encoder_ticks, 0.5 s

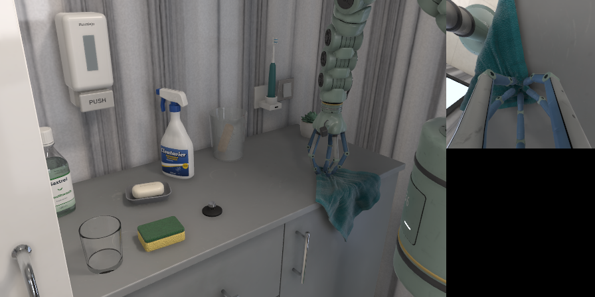R joints 57 18 -13 26 37 8 -7, 312 -319 13, 0 1 -100, 42 -91 -1, 25, tips 0 -21 191, 16 -5 191, 10 14 191, -10 14 191, -16 -5 191. Torso joints 249. Camera 354 778 535, 23 -89 -39, -97 -25 0
2702,2249,1906,2344,2474,2144,1970,25,0,-21,191,16,-5,191,10,14,191,-10,14,191,-16,-5,191,249

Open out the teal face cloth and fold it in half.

2701,2250,1906,2344,2474,2144,1969,25,0,-20,191,16,-6,191,10,14,191,-11,15,191,-16,-6,191,249
